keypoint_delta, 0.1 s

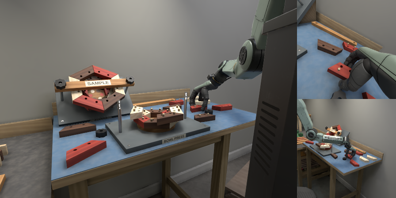R 289 258 943, -17 98 -9, -46 0 89, 57, tips 19 18 148, 30 94 150, 8 94 150, -13 48 79. Base. Camera 281, 0 22 98, 100 1 0

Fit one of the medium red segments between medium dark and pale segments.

R500500500497500506503500495t500504500i500495500m500496500r500501500
